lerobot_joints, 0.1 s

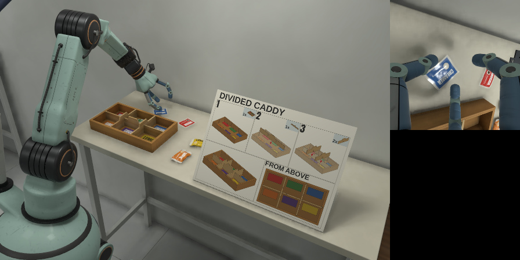R joints -22 19 100 -50 45 157, 542 87 899, 41 -36 -84, -25 -93 28, 60, tips 0 -38 147, 33 19 147, -33 19 147. Torso joints 150. Base. Camera -459 -827 1647, 67 50 -55, 60 -80 1
{"j1.pos": -21.8, "j2.pos": 19.1, "j3.pos": 100.2, "j4.pos": -50.5, "j5.pos": 45.2, "j6.pos": 157.2, "grip.pos": 42, "thumb_x.pos": 0.0, "thumb_y.pos": -37.7, "thumb_z.pos": 146.6, "index_x.pos": 33.2, "index_y.pos": 18.8, "index_z.pos": 147.2, "middle_x.pos": -33.0, "middle_y.pos": 19.3, "middle_z.pos": 147.0, "t1.pos": 149.7, "forward.pos": 0.0, "left.pos": 0.0, "turn_left.pos": 0.0}

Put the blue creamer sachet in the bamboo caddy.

{"j1.pos": -21.0, "j2.pos": 18.8, "j3.pos": 102.8, "j4.pos": -52.3, "j5.pos": 42.3, "j6.pos": 158.5, "grip.pos": 42, "thumb_x.pos": 0.0, "thumb_y.pos": -37.7, "thumb_z.pos": 146.6, "index_x.pos": 33.3, "index_y.pos": 18.8, "index_z.pos": 147.1, "middle_x.pos": -33.1, "middle_y.pos": 19.4, "middle_z.pos": 146.9, "t1.pos": 149.7, "forward.pos": -0.2, "left.pos": 0.1, "turn_left.pos": 0.0}
